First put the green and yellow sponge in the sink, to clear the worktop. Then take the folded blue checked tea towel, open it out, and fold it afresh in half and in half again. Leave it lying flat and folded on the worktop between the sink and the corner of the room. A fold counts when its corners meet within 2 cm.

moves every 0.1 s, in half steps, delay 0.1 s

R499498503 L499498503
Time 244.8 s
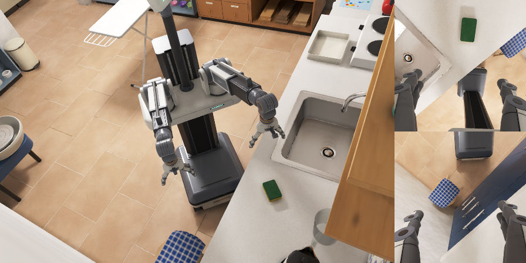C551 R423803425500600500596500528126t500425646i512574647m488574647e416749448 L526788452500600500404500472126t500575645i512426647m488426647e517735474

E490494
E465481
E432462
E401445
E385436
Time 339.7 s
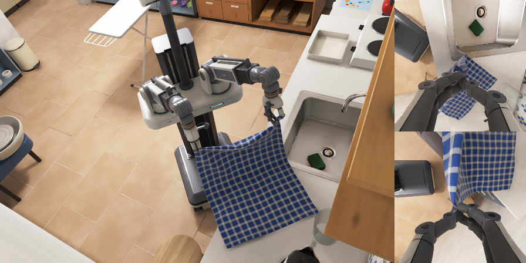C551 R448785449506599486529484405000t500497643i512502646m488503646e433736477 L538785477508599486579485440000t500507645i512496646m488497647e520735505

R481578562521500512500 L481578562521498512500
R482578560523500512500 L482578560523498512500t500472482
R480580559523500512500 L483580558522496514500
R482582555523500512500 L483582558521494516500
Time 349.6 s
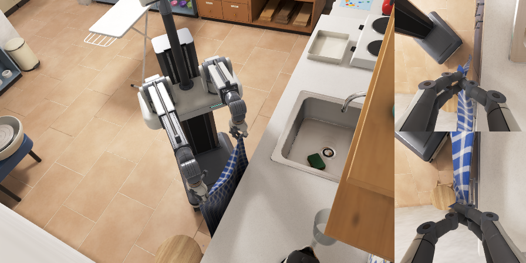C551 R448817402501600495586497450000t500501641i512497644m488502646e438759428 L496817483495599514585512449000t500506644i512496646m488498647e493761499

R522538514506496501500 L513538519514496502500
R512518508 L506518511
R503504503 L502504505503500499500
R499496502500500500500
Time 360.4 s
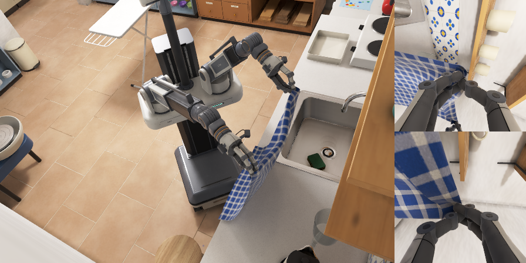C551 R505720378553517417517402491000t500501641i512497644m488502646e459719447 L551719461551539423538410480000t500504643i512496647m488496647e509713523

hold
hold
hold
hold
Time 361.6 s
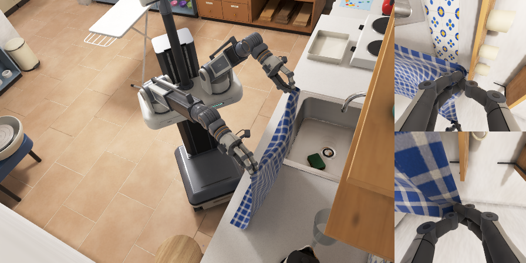C551 R505720378553517417517402491000t500501641i512497644m488502646e459719447 L551719461551539423538410480000t500504643i512496647m488496647e509713523

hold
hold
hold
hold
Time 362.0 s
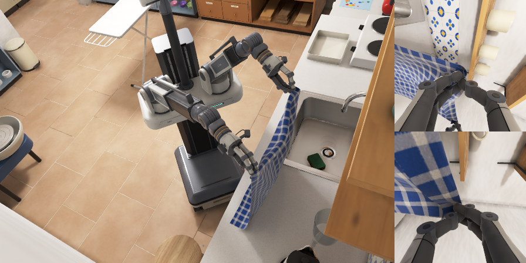C551 R505720378553517417517402491000t500501641i512497644m488502646e459719447 L551719461551539423538410480000t500504643i512496647m488496647e509713523

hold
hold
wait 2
R504504500 L505504498506498505500
R511510494499500497500 L512510492512496512500
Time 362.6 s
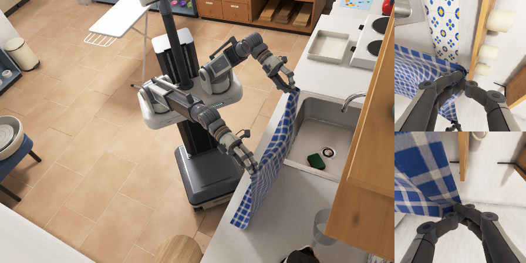C551 R505720378553517417517402491000t500501641i512497644m488502646e459719447 L551719461551539423538410480000t500504643i512496647m488496647e509713523

R523520488497498492500 L522516486520494520500
R527526484495498491500 L527520484524492524500
R530530481495498491500 L532522482527490527500
R530528481495498491500 L533522480527490527500
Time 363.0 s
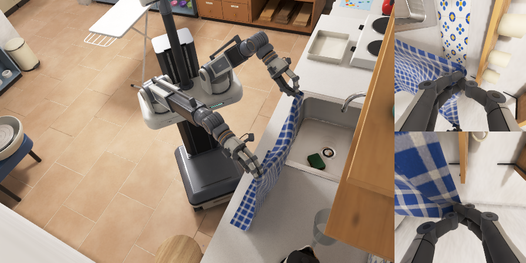C551 R509724376555513417513401493000t500501641i512497644m488502646e462725445 L555724459548554431549418470000t500504643i512496647m488497647e515708516

R532528483494498489500 L533522480527490527500
R532528483494498489500 L533524480527490527500
R532528483495498491500 L533524480527490527500
R530528483495498491500 L532522482527490527500
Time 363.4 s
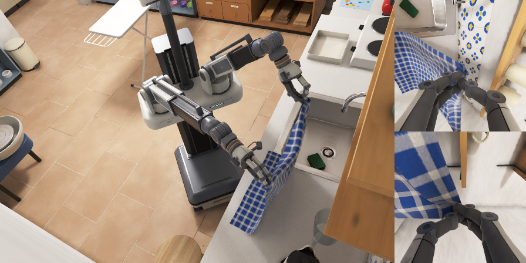C551 R516730372557506418506400496000t500501641i512497644m488502646e467733441 L562730454540575447566436460000t500505644i512496646m488497647e526700503

R529524484495498491500 L530522483526492525500
R524522486495500491500 L525518483523492521500
R517516490496500494500 L519514487519494517500
R512512492497500497500 L514508493514496513500
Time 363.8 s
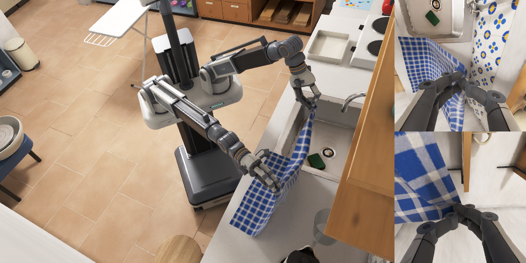C551 R523736367558500418500400500000t500501641i512497644m488502646e473743437 L569736450527590466580459455000t500505644i512496646m488497647e541695487

L507504499507498508500
R501498503499500497500 L501498503501498503500
L497496503
R497498501500500500500
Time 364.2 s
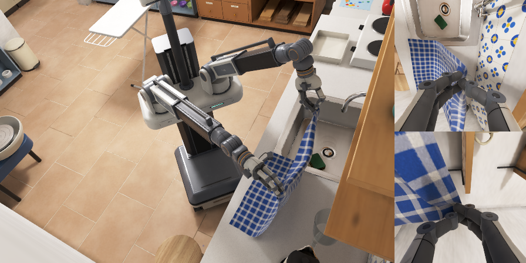C551 R524738367558498418498400501000t500501641i512497644m488502646e474744436 L570737450523593470582465455000t500505644i512496646m488497647e543694485

hold
R497496501
hold
hold
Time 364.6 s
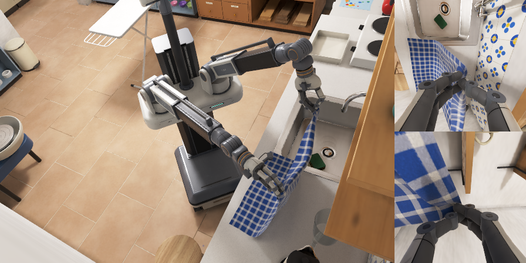C551 R524738366558499418499400501000t500501641i512497644m488502646e474744436 L570737449523593470582465455000t500505644i512496646m488497647e543694485

hold
R497494503
hold
hold
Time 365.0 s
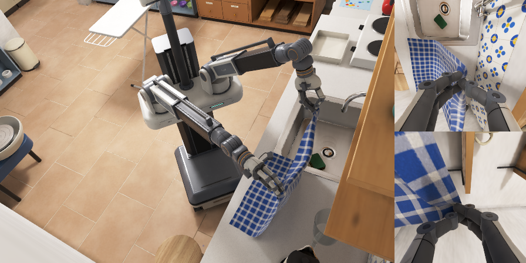C551 R524738367558499418499400501000t500501641i512497644m488502646e474744436 L570737449523593470582465455000t500505644i512496646m488497647e543694485

R498496504
hold
hold
hold
L497496503
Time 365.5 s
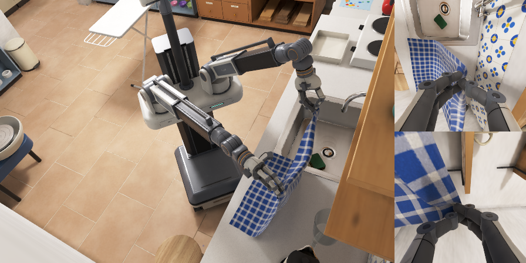C551 R524737367558499418499400501000t500501641i512497644m488502646e474744436 L570737449523593470582465455000t500505644i512496646m488497647e543694485

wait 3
R497508501 L505508498
R498522499 L512522492502502501500
R502540496501500503500 L521540487
R502552496 L525552483504502502500
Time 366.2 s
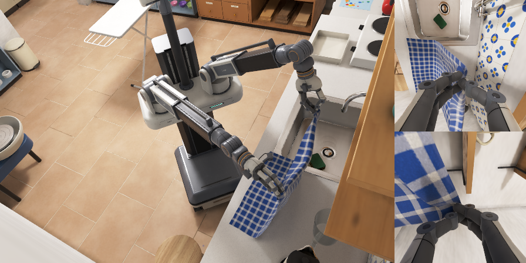C551 R524740367558499418499400501000t500501641i512497644m488502646e474746436 L572739449523593470582465454000t500505644i512496646m488497647e544696484

R503556497501500503500 L529558480504504500500
R502558496503500503500 L529558478504504500500
R502556495 L530556481
R502558495504500502500 L528556482502502501500
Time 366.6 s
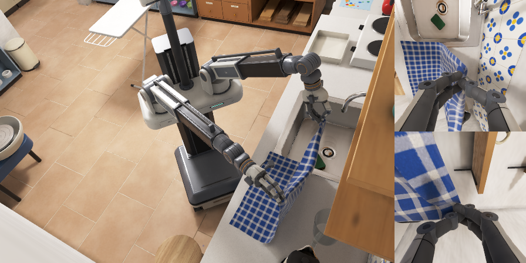C551 R525752365558501419501400500000t500501641i512497644m488502646e475754435 L578751444522594473581467451000t500505644i512496646m488497647e550706479

R502558496 L525560483504504500500
R501560498503500503500 L522562486504504500500
R501562498504500506500 L516562489505502502500
R501566498505500509500 L512562492506500505500
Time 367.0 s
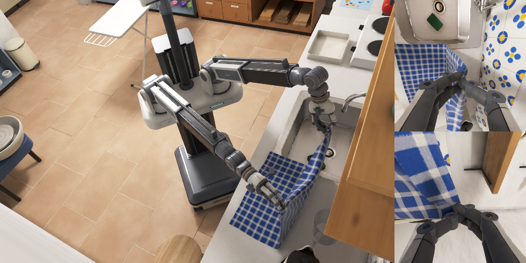C551 R526766364558504419503400497000t500501641i512497644m488502646e475766434 L584766440520595475580469449000t500505644i512496646m488497647e557719473

R500566500505500509500 L506562496506500505500
R499568502507500510500 L503564499506498505500
R499566502507500510500 L500564500506498505500
R497568501507500510500 L500564500508500506500
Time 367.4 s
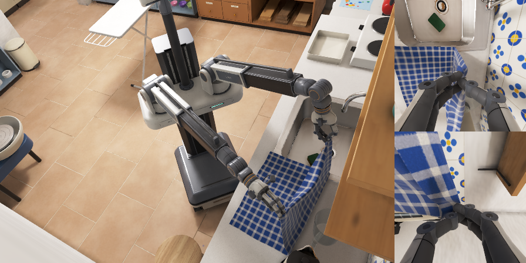C551 R527779364558510419509401494000t500501641i512497644m488502646e476773433 L585778439517596479581474448000t500505644i512496646m488497647e559727471

R497568501507498510500 L497564501507500508500
R494568504508498512500 L494564504507500508500
R488560508509498515500 L487562510508498506500
R479556513512500518500 L478560514508500506500
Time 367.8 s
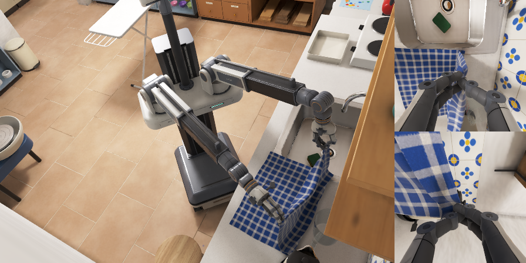C551 R526794364557518420516402489000t500501641i512497644m488502646e476782433 L585792439512598485583481447000t500505644i512496646m488497647e561738468

R473548516517498521500 L467556520508500506500
R468544518520498524500 L460550526507500508500
R465538519519496526500 L455546528507500508500
R464536521519498526500 L454542530508500506500
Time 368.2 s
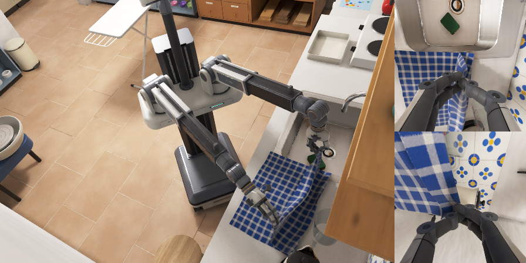C551 R521807367554537424533408478000t500501641i512497644m488503646e472782434 L578806444507599491584489446000t500505644i512496646m488497647e557750469

R466536522519498526500 L451544531510500507500
R464536521517498525500m500485491 L453544532509500509500
R462536520517496525500m500490494 L454542530507500508500
R462534522520496524500 L451540531508500506500
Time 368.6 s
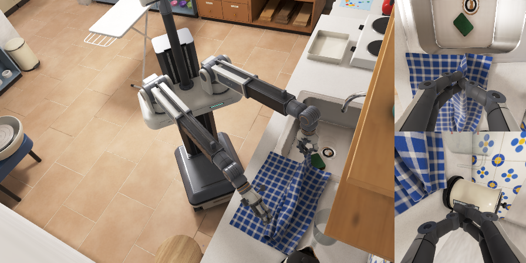C551 R515814371548553430547417469000t500503640i512497644m488492641e470781434 L570815449503600496584496446000t500505644i512496646m488498647e552757471

R460532526524496526500t500506497i500495497m500499500 L449540532
R457532527527494527500t500501500i500499499m500504502 L450540533
R455530526529494528500t500496503i500503501m500508504 L450538534
R455530526528494526500t500492504i500506502m500510504 L450534534
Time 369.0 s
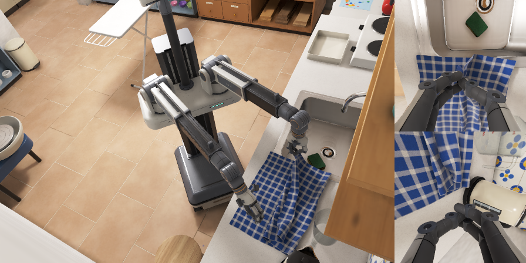C551 R505823377537574444564436458000t500502641i512499644m488494642e468777431 L559824456501600500584500446000t500505644i512496646m488498647e542766478

R459528528526494525500t500492504i500505502m500510504 L450532533
R463524525525494522500t500492504i500505502m500510504 L456528529
R470516519520496518500t500493503i500503502m500509504 L466522522
R479512513514498513500i500504502 L475514517
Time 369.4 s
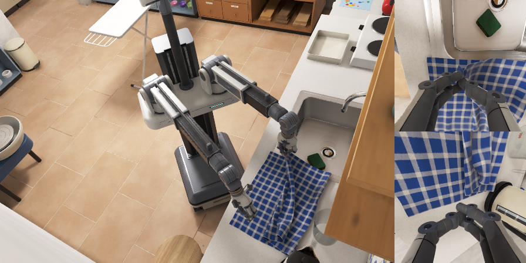C551 R498829381527587458575454452000t500502642i512501645m488495643e467776428 L550831462501600500584499446000t500505644i512496646m488498647e535771483

R488506508t500492503m500510504 L485506509
L494500504
Rt500492503i500504502
Rt500492503
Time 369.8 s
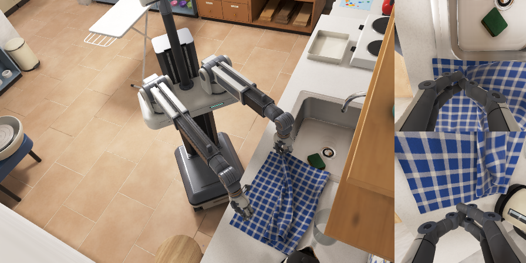C551 R495831383522591464577461450000t500502641i512501646m488495642e467776426 L547833464500600500584500446000t500505644i512496646m488498647e532773485

hold
Rt500492503i500505502
Rt500492502m500511505
R502498501
hold
R499498502t500492502i500506502
hold
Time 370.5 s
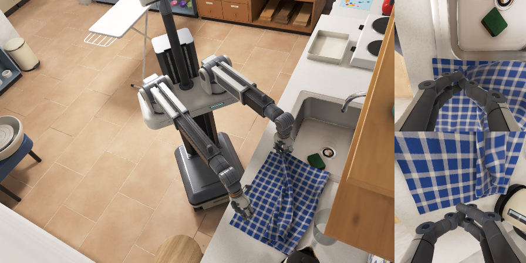C551 R495832383522591464577461450000t500501640i512501645m488494642e468776426 L547833464500600500584500446000t500505644i512496646m488498647e533773485

hold
R492490499501506498500t500491503i500509503m500514506 L496502505
R484484493501512494500t500482504i500518504m500523507 L490510507500498500500
R473474488500520491500t500470505i500528505m500535508 L486520507
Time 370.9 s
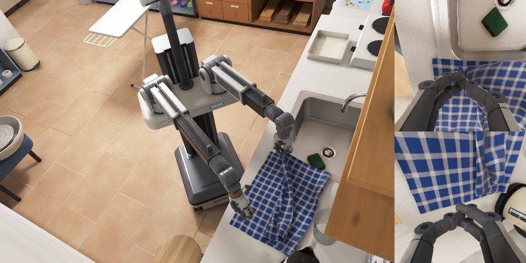C551 R494830382522590463575460447000t500499639i512504646m488494641e466775426 L546834464500600500584500446000t500505644i512496646m488498647e532774485

R465468485501528487500t500469504i500529503m500540507 L482526507499498502500
R463468484501532487500t500473503i500521500 L483528508
R461470485501532487500i500511499 L486528507500498500500
R464474488505532489500t500495500m500505499 L491526505
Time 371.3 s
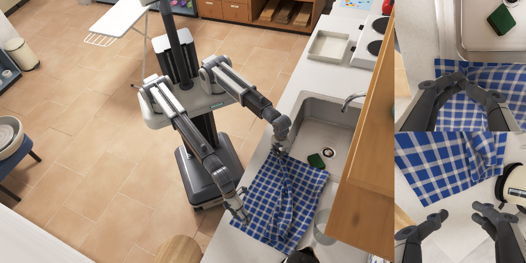C551 R488826379522589460561455434045t500468644i512531649m488530648e462772425 L543840465500600500585500447000t500505644i512496646m488498647e530777487

R465478491509532489500t500500501i500500499m500501499 L494524504
R469482491510530491500m500499499 L497522503
R472484494510526491500t500502501 L499520502
R478486495507520494500i500499499 L499514502
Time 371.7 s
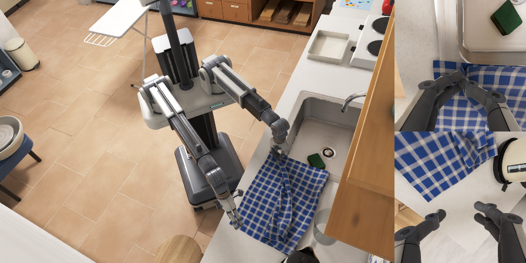C551 R481822376519590461542456420049t500466645i512532648m488532647e457768423 L542845465500600500585500447000t500505644i512496646m488498647e529782487

R484490497504516495500m500499499 L499510502
R491494500t500501500i500499499
Rm500499500
R497496501500500500500
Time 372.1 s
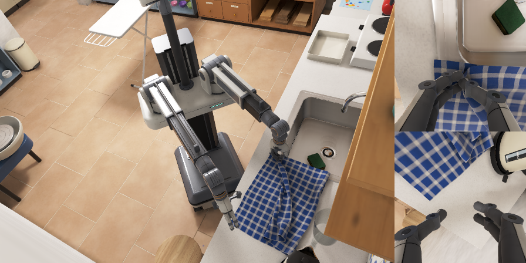C551 R478821376518591462533458415046t500468645i512531647m488531646e455767421 L542847465500600500585500447000t500505644i512496646m488498647e529784487

R499496502
Rt500501501i500499500m500499500
hold
hold
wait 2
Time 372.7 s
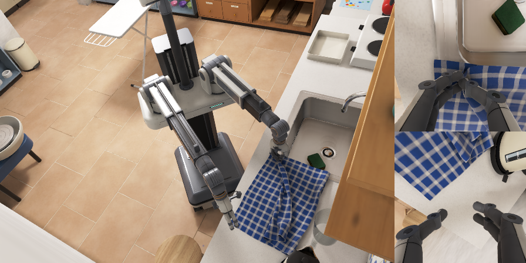C551 R478820376518591462533458415044t500469646i512530647m488530647e455767421 L543847465500600500585500447000t500505644i512496646m488498647e529784487

L501498503
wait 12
R501498503501502498500
R515502505502508490500
R533508508504516482500 L497496501
R558514513505526469500 L497494503
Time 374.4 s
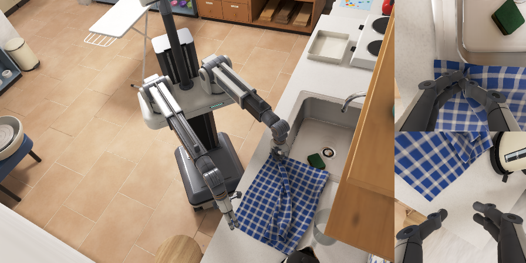C551 R481821376521590462528457414044t500469646i512530647m488530647e456768421 L543847465500600500585500447000t500505644i512496646m488498647e529784487

R574520516507534459500 L497492503
R583522520508538453500 L498492504
R585522520508538453500 L498492504
R583522520508538453500 L498492504
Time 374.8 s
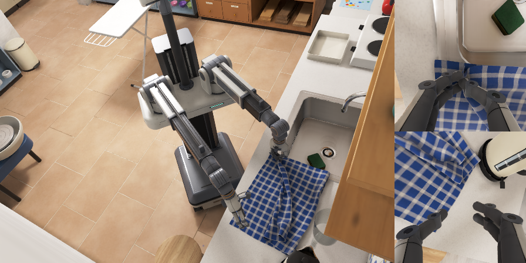C551 R494825378534585461499458409044t500469646i512530647m488530647e460773424 L542846466500600500585500447000t500505644i512496646m488498647e529784487

R586522519508538453500 L497490503
R584524518508540453500 L496490505
R586524519508540453500 L496492505
R585524520508538453500 L498492504
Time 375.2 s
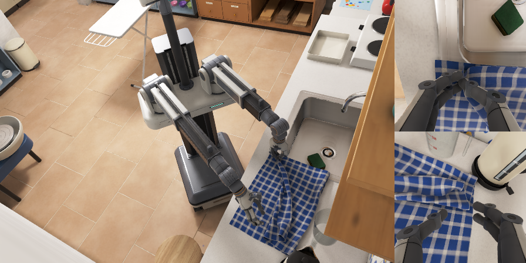C551 R514831382550573453457473414044t500469646i512530647m488530647e471786433 L542845466500600500585500447000t500505644i512496646m488498647e528782488

R583522520510538454500 L498490504
R577520519508536458500
R570518516506532461500 L497492503
R555514514505524469500 L497494503
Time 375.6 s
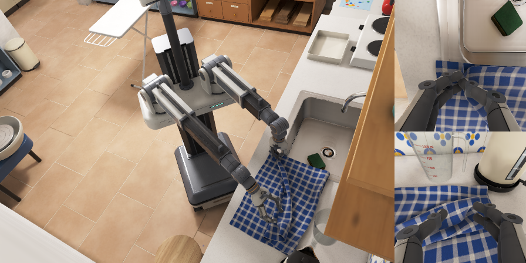C551 R531836386556559443431495428044t500469646i512530647m488530647e482797440 L542844466500600500585500447000t500505644i512496646m488498647e528781488

R539508511503518477500 L497494503
R521502507501510487500
hold
hold
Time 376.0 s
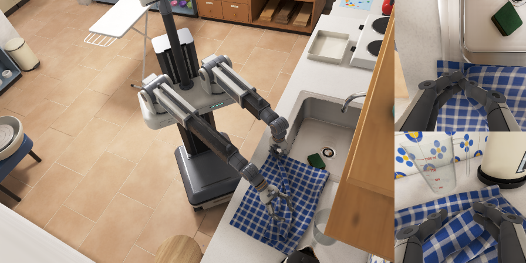C551 R539838387558553438424507435044t500469646i512530647m488530647e486801443 L542844467500600500585500447000t500505644i512496646m488498647e528781488

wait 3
R497496501
hold
hold
R497498501
R497504501
R499508502
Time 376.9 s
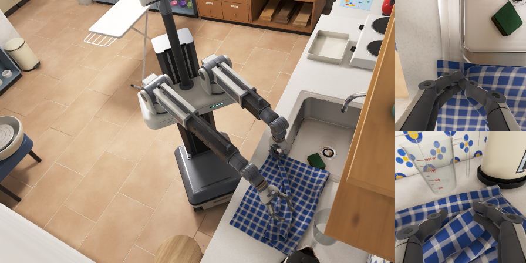C551 R538838387558553438424507435044t500469646i512530647m488530647e486801443 L542844467500600500585500447000t500505644i512496646m488498647e528781488

R499508502
R499506502
R499508502
R499508502
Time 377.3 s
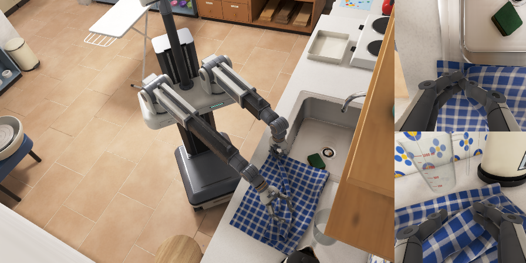C551 R538840387558553438424507435044t500469646i512530647m488530647e486803443 L542844467500600500585500447000t500505644i512496646m488498647e528781488

R499508502
R499508502
R499508502
R499508502
